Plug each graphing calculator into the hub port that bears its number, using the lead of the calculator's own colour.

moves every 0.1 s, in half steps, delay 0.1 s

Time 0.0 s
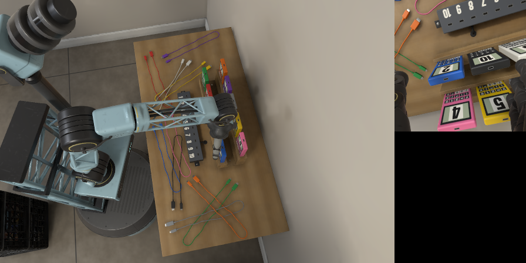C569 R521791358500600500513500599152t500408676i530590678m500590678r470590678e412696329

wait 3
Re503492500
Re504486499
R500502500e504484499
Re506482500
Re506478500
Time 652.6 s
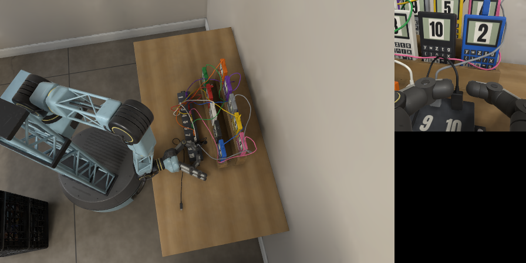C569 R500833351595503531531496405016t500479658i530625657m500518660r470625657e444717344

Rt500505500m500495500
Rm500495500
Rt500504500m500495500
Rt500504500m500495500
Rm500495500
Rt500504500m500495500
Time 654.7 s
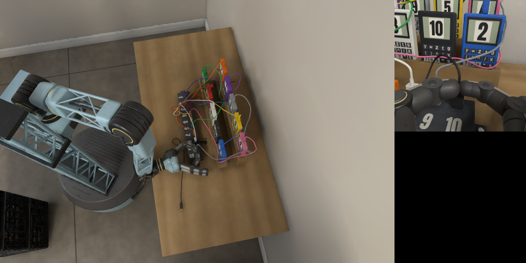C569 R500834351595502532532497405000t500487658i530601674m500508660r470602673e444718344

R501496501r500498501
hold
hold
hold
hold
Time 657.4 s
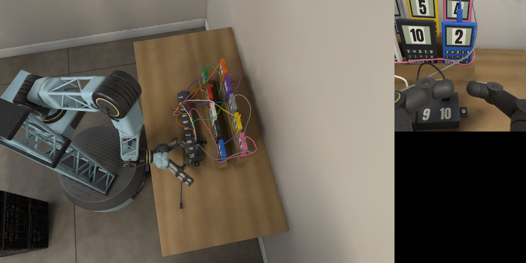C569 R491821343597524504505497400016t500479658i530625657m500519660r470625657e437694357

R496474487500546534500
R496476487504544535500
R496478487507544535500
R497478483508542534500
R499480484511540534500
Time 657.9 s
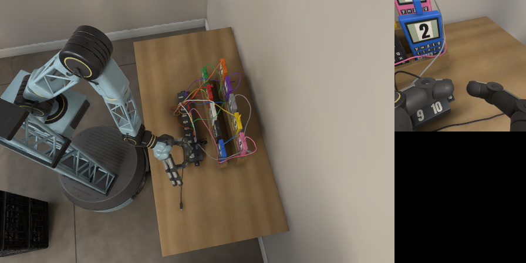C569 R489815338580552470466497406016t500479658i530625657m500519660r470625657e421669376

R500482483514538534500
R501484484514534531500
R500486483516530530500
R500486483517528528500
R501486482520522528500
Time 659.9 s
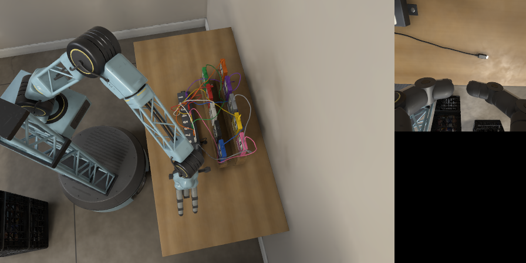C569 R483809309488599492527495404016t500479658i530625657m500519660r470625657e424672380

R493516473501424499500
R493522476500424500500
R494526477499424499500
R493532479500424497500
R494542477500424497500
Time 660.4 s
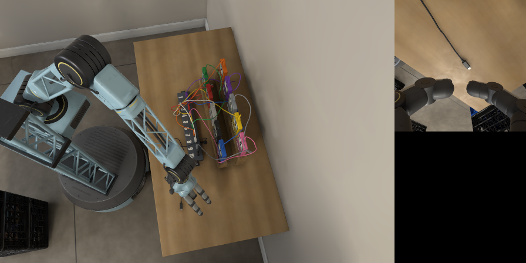C569 R481815302497599486584495446016t500479658i530625657m500519660r470625657e419669369

R494556477500426500500
R496566479500432500500
R496570482501448499500
R497568486501468499500
R499556493500486497500
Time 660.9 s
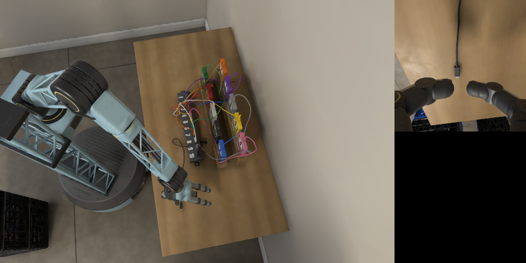C569 R480832296505599487600495503016t500479658i530625657m500519660r470625657e418673351

R499540496
R499520499
hold
R500500500500500500500
hold
R499502499
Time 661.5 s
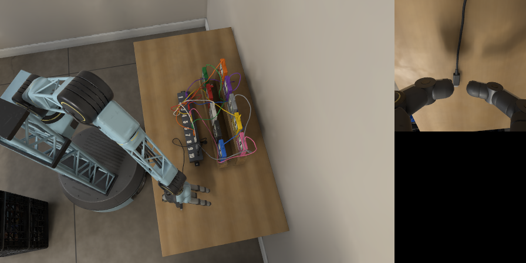C569 R480839296507599487600494507016t500479658i530625657m500519660r470625657e421678347

R496522499
R494540497
R496544499
R499538499500498500500
R500526500
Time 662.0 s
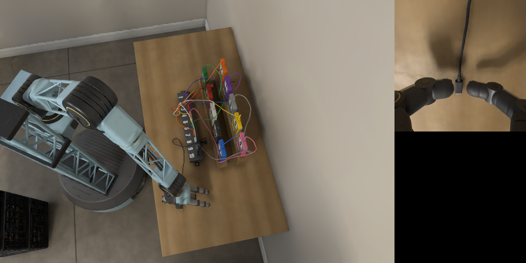C569 R479847295507599487600494507016t500479658i530625657m500519660r470625657e424684344

R500520500
R500512500
R499508501
hold
hold
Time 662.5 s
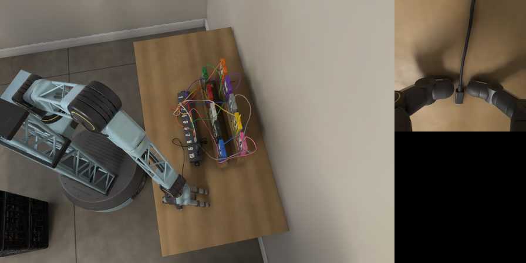C569 R479851295507599487600494507016t500480657i530625657m500519660r470625657e425686343

R501504501t500501501m500498500
R504504501t500504501m500495500
hold
Rm500495500
Rt500503501m500495500
Rm500495500
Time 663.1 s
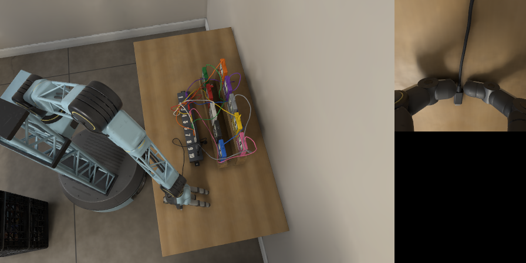C569 R480851295506599487600494508008t500483657i530625657m500514660r470625657e426686343

R501504501t500503501m500495500
Rt500503501m500496500
Rt500503501
Rt500499500m500498499
R500496500500500497500t500501499i500496504m500495497r500496503
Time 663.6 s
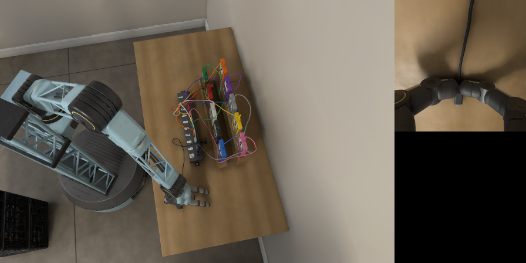C569 R480851295506599487600494508000t500486657i530625657m500509660r470625657e425686343

R500488500501500496500i500494505r500494505
R500480500500500492500t500503499i500493506m500495498r500493506
R499474501501498487500i500492506m500495497r500492506
R497472500501498484500t500502499i500492506m500497498r500492506
R496472499501498484500i500492506m500496498r500492506
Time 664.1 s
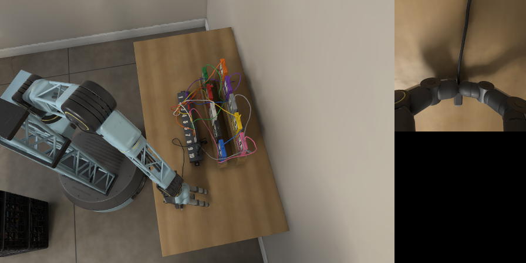C569 R480846295514598488599487508000t500486657i530616664m500507660r470616664e419680339

R499482501i500492505r500492505
R499494501501500496500t500502499i500494504
Ri500496503
Ri500497502r500498501
hold
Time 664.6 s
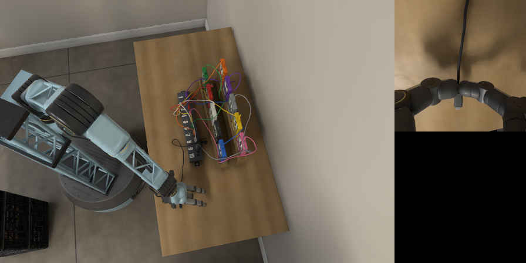C569 R479843295520597488598481509000t500486657i530607670m500507660r470606670e415678337

Ri500500499
R500502500i500500499
R500502500
hold
hold
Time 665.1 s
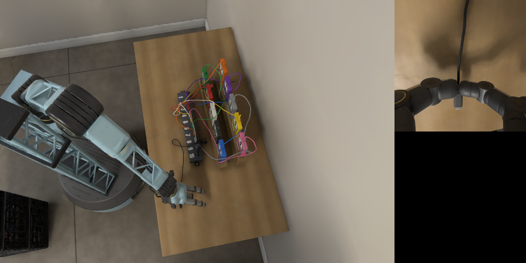C569 R480844295520597489598481509000t500486657i530605671m500507660r470605671e415678336

R501476507500504500500
R504450516500512500500i500502500m500498499r500501499
R507420527499522501500i500503499r500503499
R508402531500532503500i500503498r500504498
R511400534500538500500e483446593
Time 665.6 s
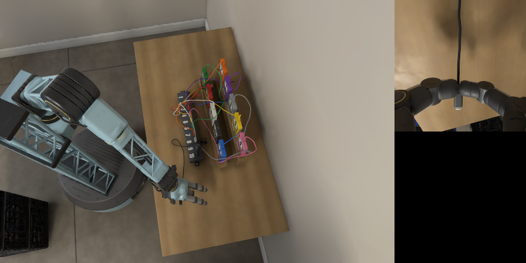C569 R481828300518597486598481494000t500486657i530608670m500507660r470608669e412669351

R510408535500542500500m500497499e486456591
R510418533500544503500r500499500e492468591
R513426533500546503500i500499501r500498501e496478589
R513430533499548501500i500497502m500496498r500497501e499484583
R514430534499552501500r500497502
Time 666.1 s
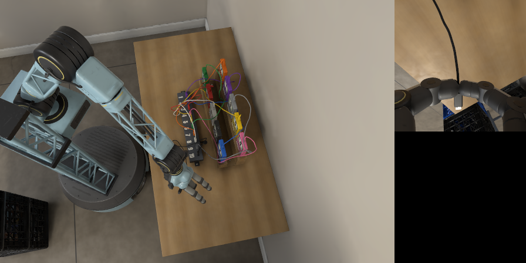C569 R484808308512597481589481458000t500486657i530608669m500507660r470608669e409661369

R517430537499556501500i500497502
R517432540500560500500
R518432541501564499500
R518434544506566492500
R521438547510564484500
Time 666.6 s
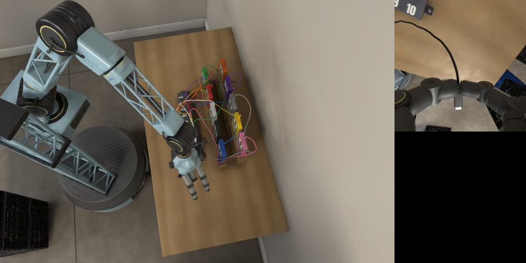C569 R488789319502598478552481417000t500486658i530605671m500507660r470605671e409658389

R521444547511560475500
R521450549508556469500
R521454552507550465500
R523458554504544462500
R521468549500536460500
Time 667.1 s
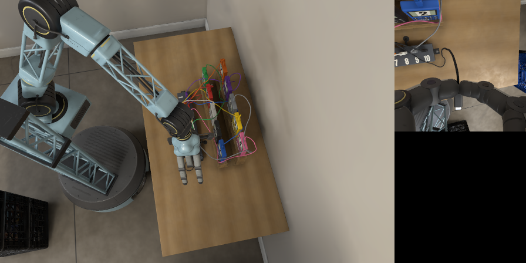C569 R495775333519597482497482402000t500486658i530605671m500507660r470605671e399652398

R521476547497530463500
R521480544496524465500
R521482544492518466500e462488538
R518484544490514467500e467492541
R521488547490508465500e475498545
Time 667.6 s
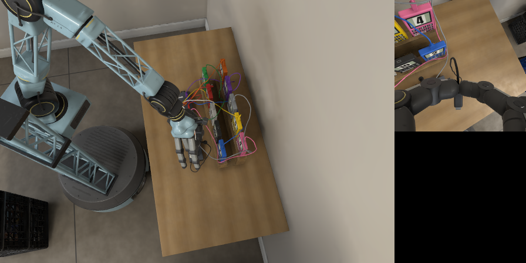C569 R501768344544585471468484407000t500486658i530605671m500507660r470605671e386646409

R527490549489500458500
R527492549487494456500
R524494547487488456500i500501499m500497499r500501499
R523500542487486456500
R521502535489484458500e530514507
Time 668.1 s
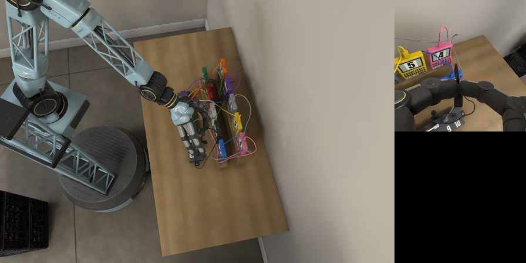C569 R509765357573559465465488407000t500486658i530605671m500507660r470605671e381646418

R521506535490482459500
R523508531493478459500t500503498
R523512525494478460500
R521516521497476460500
R523520523497474460500
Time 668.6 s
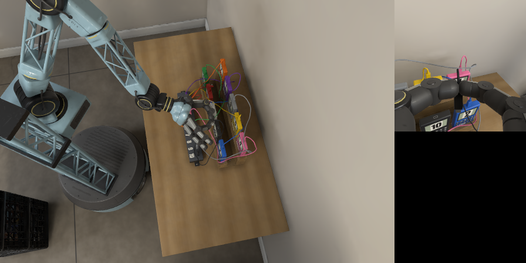C569 R515766366594525476478490403000t500486657i530606670m500507660r470606670e394653420

R524530518500470466500t500502499m500496497
R528544517503466472500i500500501m500496498r500499501
R528554514506466477500e615600482
R524566513504474487500e595594490
R517570511501486496500i500499500
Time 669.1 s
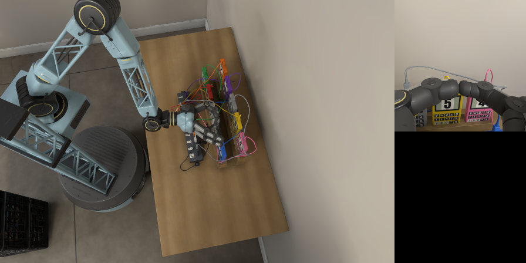C569 R522776372600500503503495400000t500487657i530606671m500506660r470605671e422673419

R510556507i500501499
R506540503i500501499
R501520501t500501500m500498499r500501499
R500506500500500500500i500502499r500503498
Rt500502499m500496498r500503498
